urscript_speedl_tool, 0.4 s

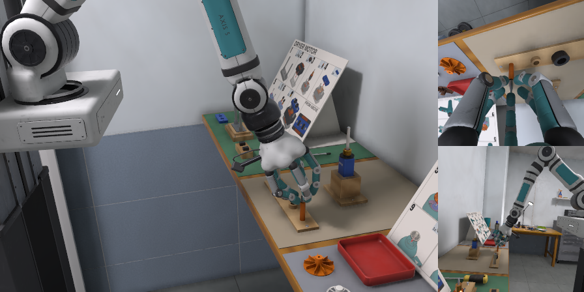R 155 473 833, 42 91 -3, 77 -34 55, 24, tips 0 -19 147, 20 -6 147, 12 17 147, -12 16 147, -19 -6 147. Base. Camera 550, -2 39 92, 100 6 0

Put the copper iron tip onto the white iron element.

speedl(in_tool([0.017, -0.022, 0.060, -0.01, 0.01, -0.01]), a=5)
rq_move(243)
set_thumb([0.000, 0.008, -0.002])
set_index([-0.007, 0.004, 0.001])
set_middle([-0.007, -0.009, -0.001])
set_ring([0.004, -0.006, -0.001])
set_little([0.006, 0.002, -0.001])
set_base([0.000, 0.000, 0.000])
